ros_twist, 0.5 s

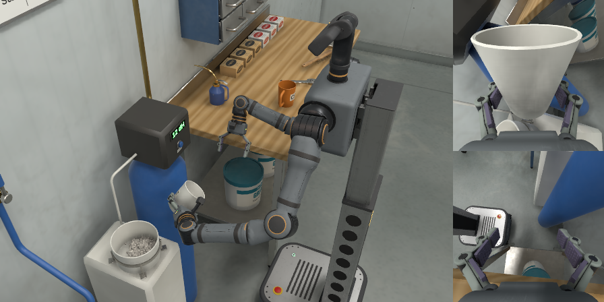R 459 -41 873, -5 57 -82, 100 9 0, 106. L 507 318 890, 60 -74 -30, -69 -29 -67, 82. Camera -183 1319 2135, 34 -69 -64, -90 -43 -1

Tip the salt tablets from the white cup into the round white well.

right_twist: {linear: {x: 0.000, y: 0.000, z: 0.000}, angular: {x: 0.00, y: 0.00, z: 0.00}}
right_gripper: {position: 0.106}
left_twist: {linear: {x: -0.081, y: -0.229, z: -0.057}, angular: {x: -0.51, y: 0.69, z: -0.23}}
left_gripper: {position: 0.068}
